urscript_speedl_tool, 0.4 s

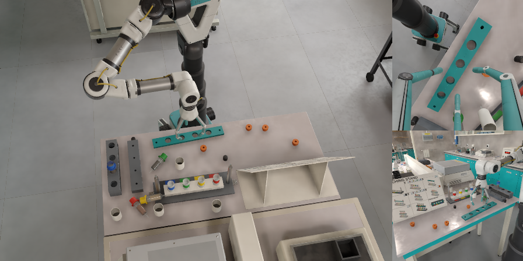R -22 1563 1038, -1 100 0, 24 0 -97, 88, tips 0 -50 200, 44 25 200, -43 25 200. Base. Camera 1624, 1 83 56, 100 -1 0

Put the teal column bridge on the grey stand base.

speedl(in_tool([-0.002, 0.001, 0.001, 0.00, 0.00, 0.00]), a=5)
rq_move(127)
set_thumb([0.000, 0.000, 0.000])
set_index([0.000, 0.000, 0.000])
set_middle([0.000, 0.000, 0.000])
set_base([0.000, 0.000, 0.000])
